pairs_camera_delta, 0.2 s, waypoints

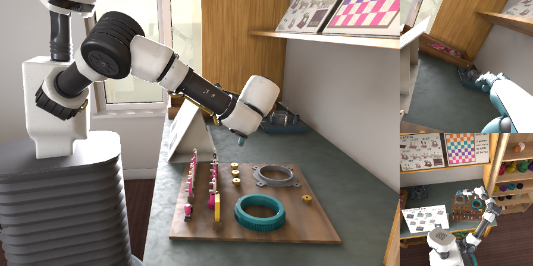R 134 -19 847, -6 70 71, 29 -67 69, 96, tips 15 -37 106, 21 130 107, 4 130 109, -13 131 105, -31 125 83. Base. Camera 477, -2 -94 -34

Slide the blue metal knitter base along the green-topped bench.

position x=-2 y=+1 z=-3 rotation rx=+0.3 ry=+0.0 rz=+0.0 thumb thumb_x=-1 thumb_y=+0 thumb_z=+0 ring ring_x=+0 ring_y=+0 ring_z=+0 little little_x=+0 little_y=+0 little_z=+0 | base forward=+10 left=+10 turn_left=+2.1
